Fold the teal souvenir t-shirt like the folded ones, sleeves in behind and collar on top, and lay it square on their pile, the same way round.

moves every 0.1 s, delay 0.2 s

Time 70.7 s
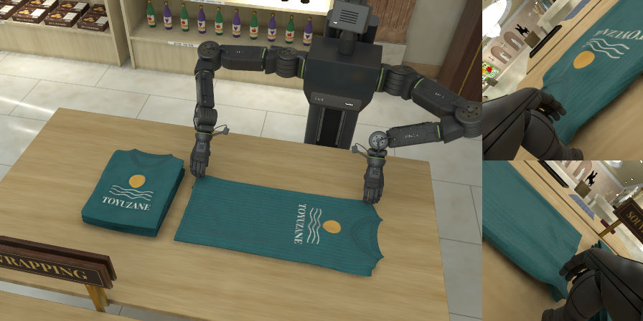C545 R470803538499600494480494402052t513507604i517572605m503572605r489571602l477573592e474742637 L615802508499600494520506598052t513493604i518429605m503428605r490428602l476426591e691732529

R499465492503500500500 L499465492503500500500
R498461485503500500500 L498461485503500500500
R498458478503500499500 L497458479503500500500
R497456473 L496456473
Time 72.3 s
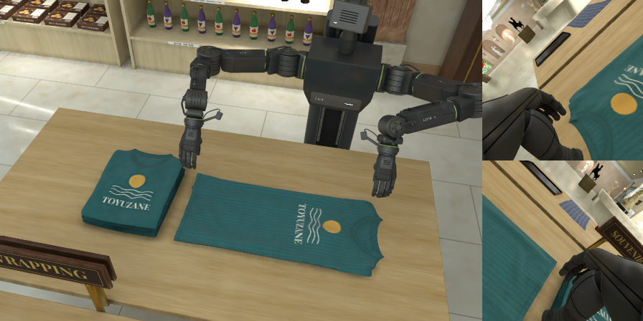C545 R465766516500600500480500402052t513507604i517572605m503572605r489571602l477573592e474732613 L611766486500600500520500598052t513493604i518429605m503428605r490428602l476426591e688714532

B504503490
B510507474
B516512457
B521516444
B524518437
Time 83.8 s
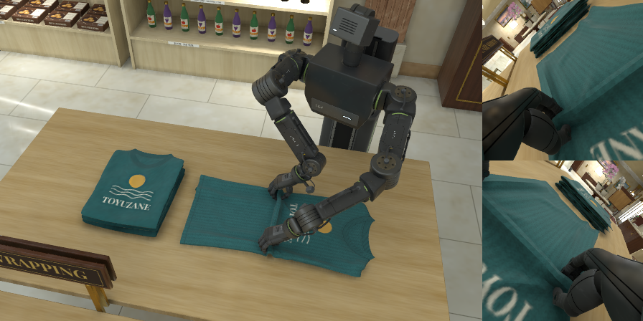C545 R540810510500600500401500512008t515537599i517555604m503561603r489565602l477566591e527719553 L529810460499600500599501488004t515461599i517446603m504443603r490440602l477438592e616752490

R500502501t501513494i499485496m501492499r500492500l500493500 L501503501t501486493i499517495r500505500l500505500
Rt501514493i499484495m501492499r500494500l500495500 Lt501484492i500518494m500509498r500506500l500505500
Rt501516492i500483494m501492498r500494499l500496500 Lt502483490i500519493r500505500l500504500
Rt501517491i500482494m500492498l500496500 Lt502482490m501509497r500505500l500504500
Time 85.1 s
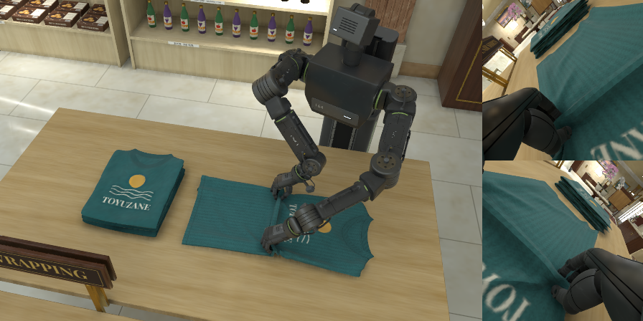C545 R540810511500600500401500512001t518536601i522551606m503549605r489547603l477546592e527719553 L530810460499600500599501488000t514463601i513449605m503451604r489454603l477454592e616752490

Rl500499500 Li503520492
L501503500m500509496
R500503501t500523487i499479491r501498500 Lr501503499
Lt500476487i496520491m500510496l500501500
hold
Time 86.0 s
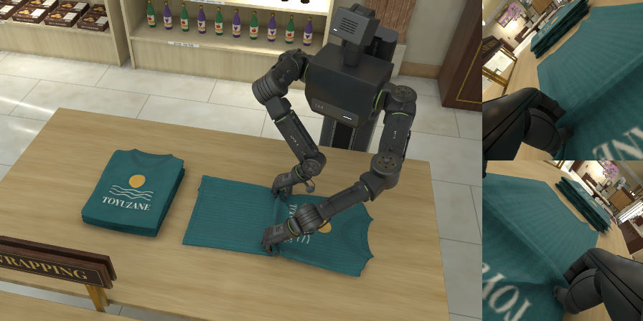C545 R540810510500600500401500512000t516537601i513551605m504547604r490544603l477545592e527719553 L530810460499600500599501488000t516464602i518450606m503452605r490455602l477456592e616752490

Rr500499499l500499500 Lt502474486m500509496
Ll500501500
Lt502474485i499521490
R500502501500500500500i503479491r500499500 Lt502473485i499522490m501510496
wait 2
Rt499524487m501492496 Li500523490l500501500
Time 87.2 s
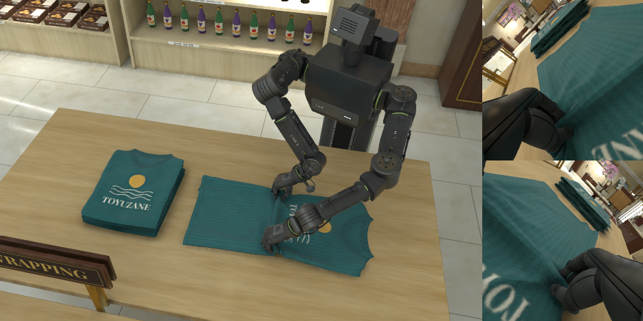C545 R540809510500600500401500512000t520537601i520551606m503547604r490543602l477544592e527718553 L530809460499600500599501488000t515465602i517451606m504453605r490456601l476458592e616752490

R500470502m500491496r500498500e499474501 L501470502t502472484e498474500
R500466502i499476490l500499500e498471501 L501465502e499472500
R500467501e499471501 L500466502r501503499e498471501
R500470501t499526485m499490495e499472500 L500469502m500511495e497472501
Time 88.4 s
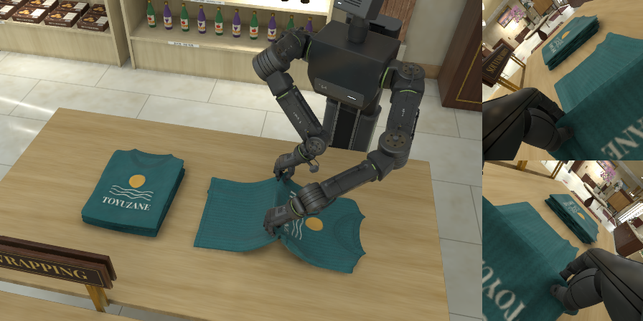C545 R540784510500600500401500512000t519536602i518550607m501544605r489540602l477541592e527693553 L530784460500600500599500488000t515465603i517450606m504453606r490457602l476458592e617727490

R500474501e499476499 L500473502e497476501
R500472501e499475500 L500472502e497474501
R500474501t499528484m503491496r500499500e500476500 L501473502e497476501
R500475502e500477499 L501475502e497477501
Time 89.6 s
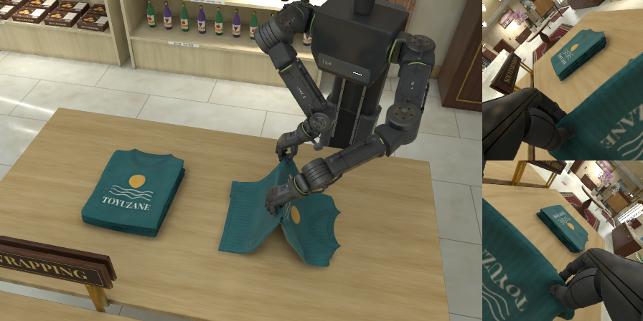C545 R540761510500600500401500512000t519536603i518550607m501543605r489538602l476540592e527669553 L530761460500600500599500488000t516465603i518451606m504454606r490458602l476459592e616703490

hold
Rm502490495
hold
hold
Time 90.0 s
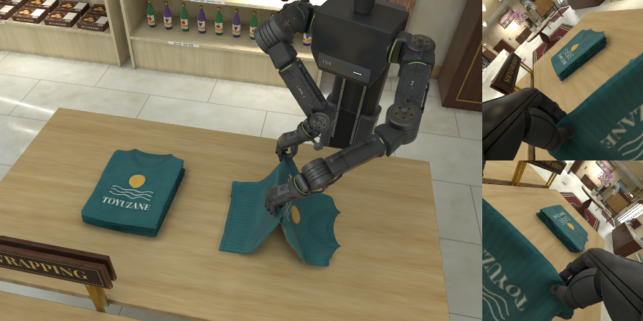C545 R540760510500600500401500512000t519537603i518551607m503544606r489538602l476540592e527669553 L530761460500600500599500488000t516465603i518451606m504454606r490458602l476459592e616702490

Rm500490494
hold
hold
L501498502
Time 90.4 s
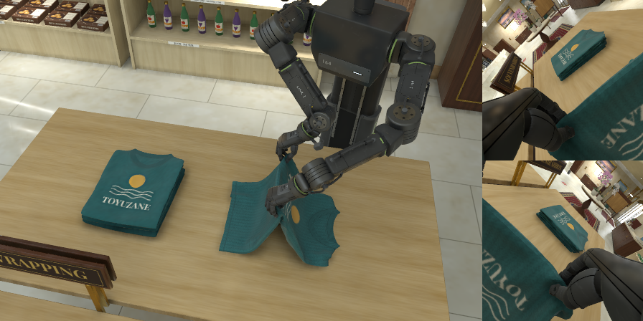C545 R540760510500600500401500512000t519537603i518551607m504544606r489538602l476540592e527669553 L530761460500600500599500488000t516465603i518451606m504454606r490458602l476459592e616702490

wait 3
R500498501 L500498502
L500497502
R500496501 L500496502
R500495502500500499500 L500494502
R500493502 L500492502500500499500
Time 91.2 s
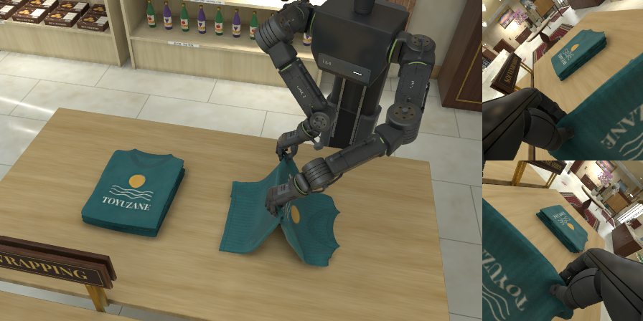C545 R540760510500600500401500512000t519537603i518551607m503544605r489538602l476540592e527669553 L530761460500600500599500488000t516465603i518451606m504454606r490458602l476459592e617702490

R500491502500500498500 L500490502499501498500
R500489502499500498500 L500489502
R500488502499500498500 L500487502499500498500
R500486502500500497500 L500485502500500497500
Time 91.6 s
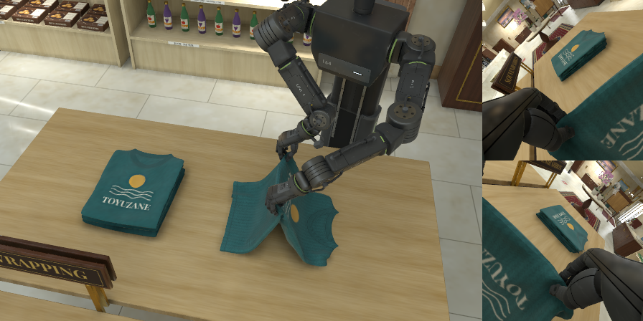C545 R540758510501600500401501512000t519537603i518551607m503544605r489538602l476540592e527668553 L530759460501600500599499488000t516465603i518451606m504454606r490458602l476459592e616701490

R499485502500500497500 L500483502500500497500
R499483502500500497500 L500481502500500497500
R499481502499500497500 L499480502499500496500
R500479503500500496500e497483508 L500478502499500496500
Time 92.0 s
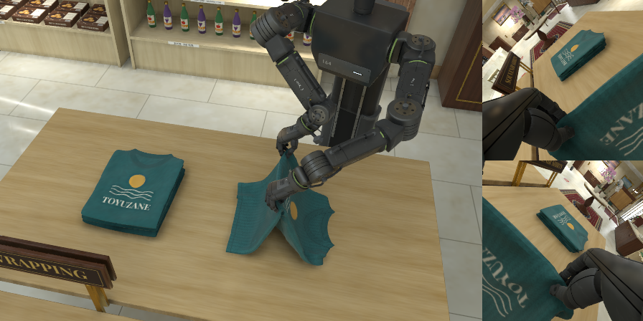C545 R540754511504600500401504512000t519537603i518551607m503544605r489538602l476540592e524665555 L530754460504600499599496488000t516465603i518451606m504454606r490458602l476459592e616698490

R500478503500500496500e501478509 L500477502499500496500
R500477502500500496500e505476509 L501476502500500496500
R499477502500499496500e502479510 L501476502500499496500
R499477502500499496500e502479511 L501476502500498496500
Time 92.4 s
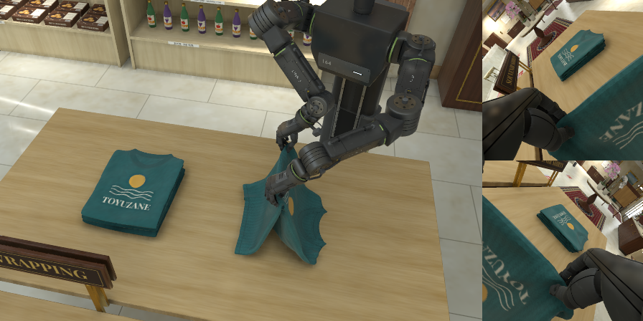C545 R540748511508600499401508512000t519536603i518550607m503544605r489538602l476540592e523659558 L529748460508600498599492488000t516465603i518451606m504454606r490458602l476459592e614694490

R498476502500498497500e503479512 L501476502500498497500r500503499
R498476503500497497500e500481512 L501476502500497497500
R498475503499497497500e496485513 L503475502500497497500
R497476503500497497500e492488513 L504475502499497497500
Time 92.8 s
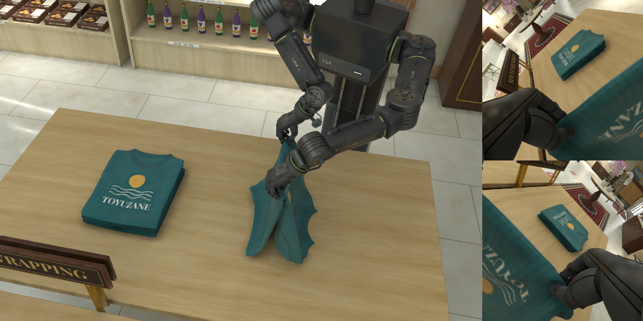C545 R540740511512599499401512511000t519536603i518550607m503544605r489538602l476540592e525651562 L530740460512599499599488489000t516465603i518451606m504454606r490458602l476459592e613689491

R496477503500497497500 L504477503499497497500r500503498
R495478502500496498500 L504478503500495498500
R495480503500494499500 L505479503500494499500
R495481503500492500500 L507480503500492500500
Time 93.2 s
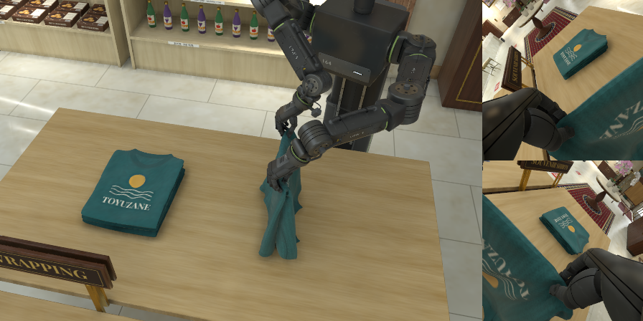C545 R539732512516599499401516507000t519536603i518550607m503543605r489538602l476540592e523646567 L531732460515599498599484493000t516465603i518451606m504454605r490458602l476459592e613684491

R494481503499490501500 L509481503499491501500
R493481503499489502500 L511481504500489502500e519486497
R491482504499489503500 L512482505500489503500e521484497
R490483504500489503500 L513482506500489503500e521485497
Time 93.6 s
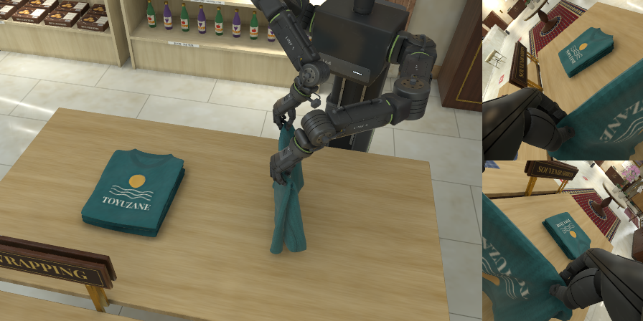C545 R537726512516599500401516499000t519536603i518550607m503543605r489538602l476540592e521643571 L533726460516599500599484501000t517466603i518451606m504454605r489459601l476459592e616680490

R489484504500489503500 L514483506500489503500
R489485504500489502500 L513485506500489502500r501502499
R490486504499489502500 L513487506500489502500
R490488504499489503500e496492513 L511488507499489502500
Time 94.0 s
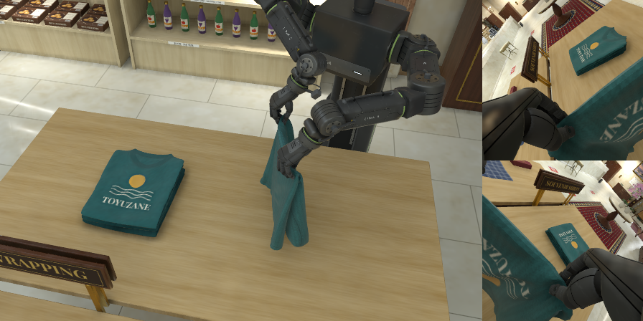C545 R534720513513599502402513486000t520536603i518550607m503543605r489538602l476540592e518640576 L537720461513599501598487514000t517465603i518451606m504454605r489459601l476459592e624675488

R490489504499489503500e499490513 L511489507499489503500
R490490504499489503500 L511489508499489503500
R491491503499489503500 L511491508499489502500
R490492502498489503500 L510491509498489502500
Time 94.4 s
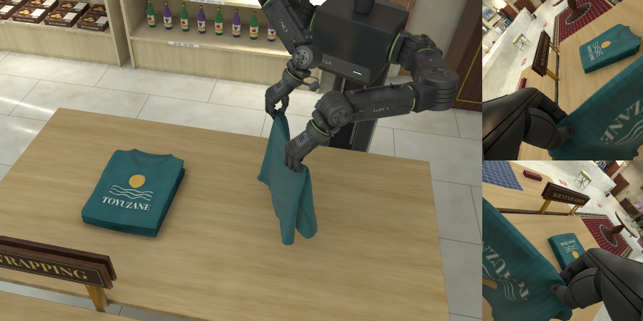C545 R530716514510599502404510473000t520537603i518550607m503543605r489538602l476540592e517637581 L540716463510600502596490527000t517465603i518451606m504454605r490459601l476459592e631671488

R489492502498489503500 L509492509498489502500
R489493502498489503500 L509492510499489503500
R489493502498489502500 L509493511499489503500
R490494501499489503500 L509493511499489503500
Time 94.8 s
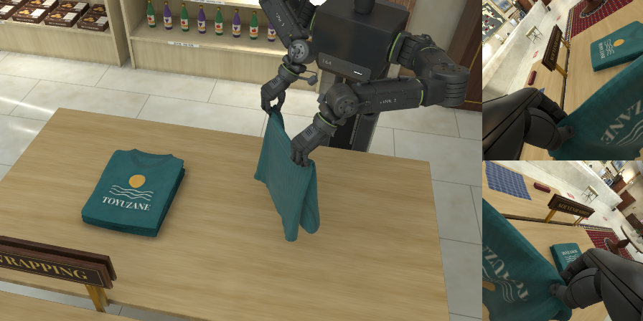C545 R527714515506600502408506460000t520537603i518550607m503543605r489538602l476540592e515636585 L544713465506600502592493539000t517465603i518451606m504454605r490459601l476459592e637667488

R490494500499489503500 L509494511498489503500e510489504
R491494500498490503500 L509494511498489503500
R491494500498489502500 L509495511499489503500
R492495501498489502500 L509495512499489502500
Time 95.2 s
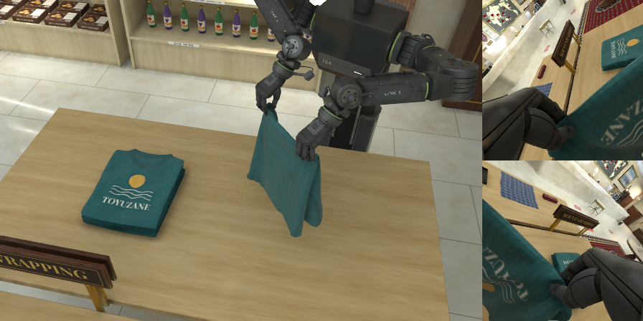C545 R523712515503600501414503449000t520537603i518550607m503543605r489538602l476540592e511636589 L547711468502600501586497551000t517465603i518451606m504454605r490459601l476459592e641664489

R492495500498489502500 L509495511499489501500
R492496500498489502500 L508496512498489501500
R492496499498489502500 L508495512498489501500
R493496499498489501500e484510508 L508496513498489501500
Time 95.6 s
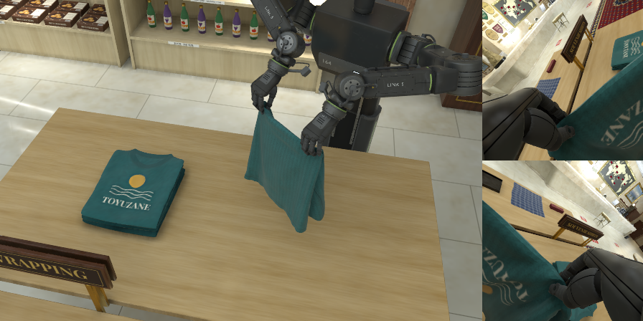C545 R520710514500600499421500438000t521537603i518550607m503542605r489538602l476540592e508637593 L550710471499600499579501562000t517465603i518451606m504454605r490459601l476459592e644661490

R493496499498489501500e483513507 L508496512499489501500
R493497498498489501500e482515507 L508496512499489501500
R494497498498490502500e484515506 L508497512499490501500
R494497498499491501500e486515505 L507497512498490501500
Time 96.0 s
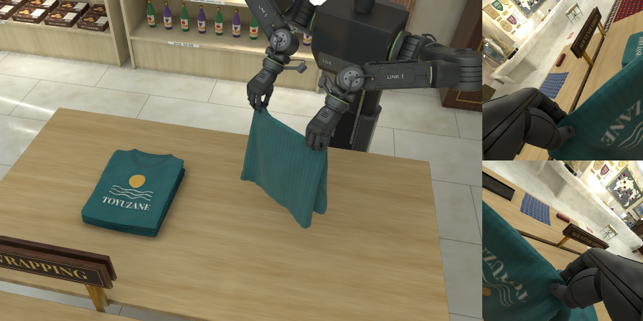C545 R518709514499600497430497429000t521537603i518550607m503542605r489538602l476540592e504639597 L552709475498600497570503571000t517465603i518451606m504454605r490459601l476459592e646658491

R495497498499491501500e487513504 L506497511498491501500
R496498498499492501500e490511504 L506498510499492501500
R497498498498493501500 L505498509499493501500
R498499499499494501500 L505498508499494500500
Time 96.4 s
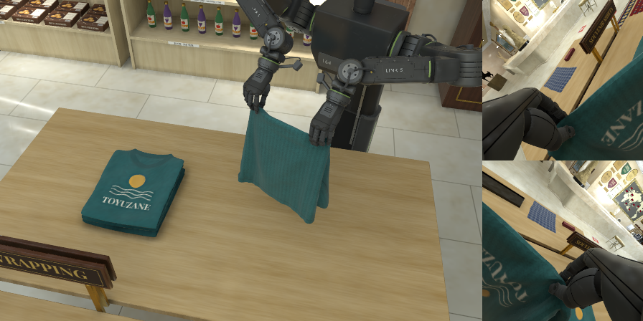C545 R515708513497600496439495421000t521537603i518550607m503542604r489538602l476540592e499644599 L555708478497600495561506579000t517465603i518451606m504454605r490459601l476459592e646656492

R498499499499495501500 L504498508499495500500
R499499500499496500500 L504499506500496500500
R499499500499497500500 L503499505500497500500
L502499504500498500500
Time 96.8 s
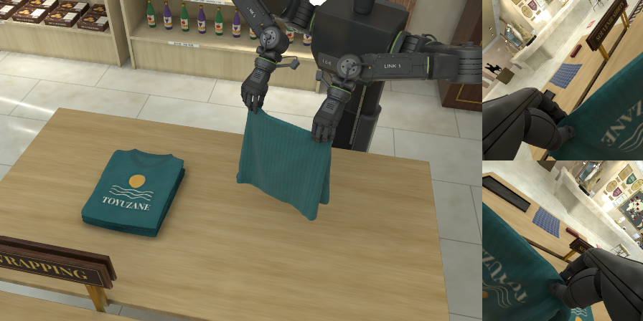C545 R514708512497600494445493417000t521537603i518550607m503542604r489538602l476540592e497646601 L556708480497600494555507583000t517465603i518451606m504454605r490459601l476459592e646655493

R500499500
R500499501500499500500
hold
hold
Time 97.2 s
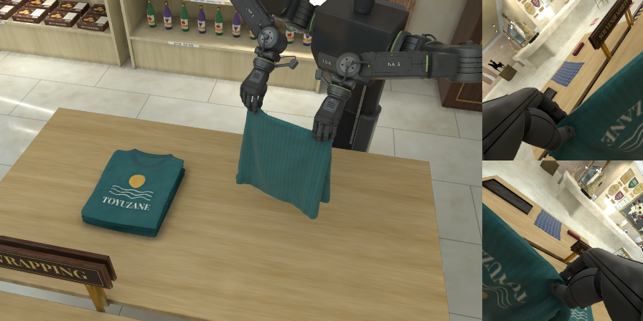C545 R513708511497600494447493415000t521537603i517550607m503542604r489538602l476540592e496647601 L557708481497600494553507585000t517465603i518451606m504454605r490459601l476459592e646655493

R501499501
hold
hold
hold
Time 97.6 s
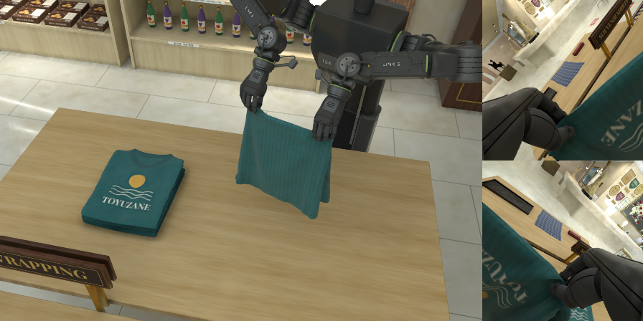C545 R513708511497600494448493415000t521537603i517550607m503542604r489538602l476540592e496647601 L557708481497600494553507585000t517465603i518451606m504454605r490459601l476459592e646655493

hold
R502499501 L502499501e500497501
hold
hold
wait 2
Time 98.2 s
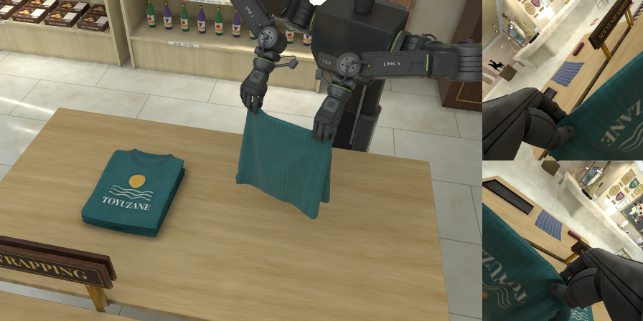C545 R514708511497600494448493415000t521537603i517550607m503542604r489538602l476540592e496647601 L557707481497600494553507585000t517465603i518451606m504454605r490459601l476459592e646654493

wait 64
R501499503 L502500503
R502499504 L503500504
R504499507501500500500 L505500507501499500500
R507500510 L506500510
R509500513502500499500 L508500513502499499500e502495503
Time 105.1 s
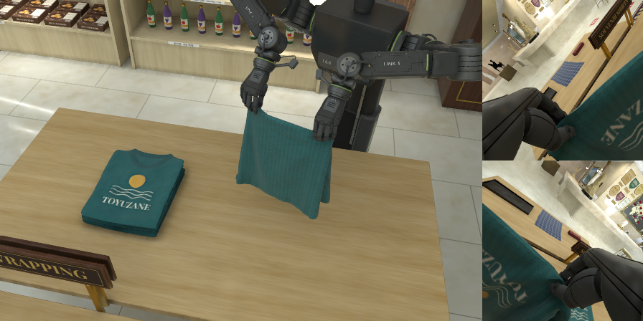C545 R514708511497600494448493415000t521537603i517550607m503542604r489538602l476540592e496646601 L557708482497600494553507585000t517465603i518451606m504454605r490459601l476459592e646654493

R510500515502500499500 L510500515502500499500e504492505
R510500517503500499500 L510500516502500499500e504489507
R510500517503500499500 L510500517502500499500e504490506
R511500517 L510500517502500499500
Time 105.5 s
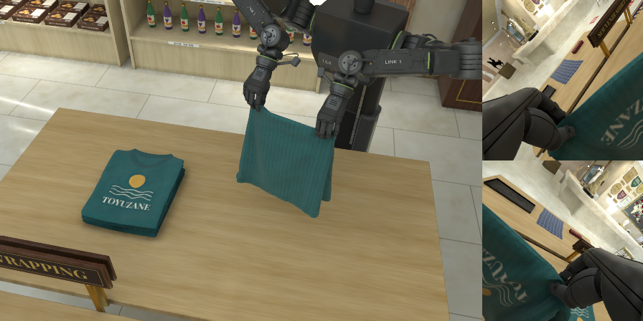C545 R516708515498600495448495415000t521537603i517550607m503542604r489538602l476540592e496646603 L560708485498600496552505585000t517465603i518451606m504454605r490459601l476459592e648652494

R510500516502500499500 L510500517502500499500
R510501516503500499500 L510501516503500499500e504495504
R510501516503500498500 L510501516503500498500e503492506
R511500517 L510501516e503489508
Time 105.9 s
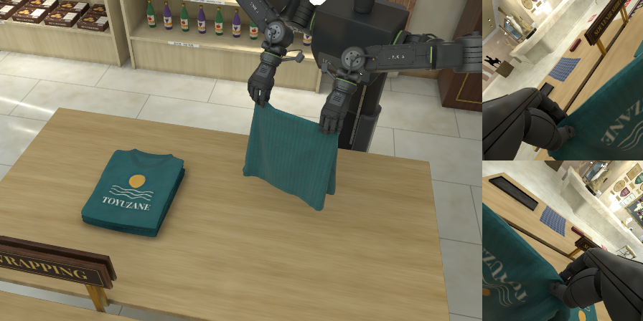C545 R520708520499600498448498415000t521537603i517550607m503542604r489538602l476540592e496645605 L563708490499600498552503585000t517465603i518451606m504454605r490459601l476459592e650650496

R511500517502500499500 L511500517502499498500e503490507
R510500517503500499500 L510500517502499499500e504493505
R510501517503500499500 L510500517503500499500
R509501515 L509501515503500499500
